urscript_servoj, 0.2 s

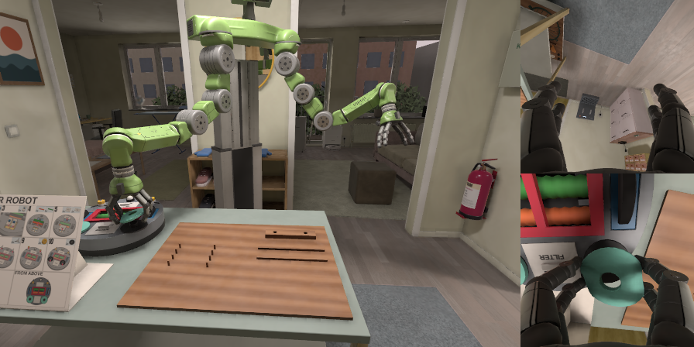R joints 68 6 46 39 144 111 15, 248 -630 107, 0 0 -100, 49 87 0, 68, tips 18 -42 147, 18 42 147, -18 42 147, -18 -42 147. L joints 37 32 -6 98 149 138 -8, 550 454 265, 41 -14 -90, 32 95 0, 126, tips 18 74 147, 18 -74 147, -18 -74 147, -18 74 147. Torso joints 837. Base. Camera 1123 -725 506, -77 55 -31, 59 81 -1
servoj([1.1912, 0.0972, 0.8085, 0.6748, 2.5053, 1.9434, 0.2634]) # right
rq_move(118) # right
set_thumb([0.018, -0.042, 0.147]) # right
set_index([0.018, 0.042, 0.147]) # right
set_middle([-0.018, 0.042, 0.147]) # right
set_ring([-0.018, -0.042, 0.147]) # right
servoj([0.6429, 0.5672, -0.1077, 1.7052, 2.6079, 2.4017, -0.1463]) # left
rq_move(0) # left
set_thumb([0.018, 0.074, 0.147]) # left
set_index([0.018, -0.074, 0.147]) # left
set_middle([-0.018, -0.074, 0.147]) # left
set_ring([-0.018, 0.074, 0.147]) # left
set_torso([0.837])
set_base([0.000, 0.000, 0.0000])

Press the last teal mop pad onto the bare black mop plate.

servoj([1.1895, 0.0945, 0.8091, 0.6776, 2.5043, 1.9420, 0.2668]) # right
set_ring([-0.018, -0.041, 0.147]) # right
servoj([0.6424, 0.5659, -0.1070, 1.7076, 2.6062, 2.4035, -0.1470]) # left
set_base([0.000, 0.000, 0.0001])
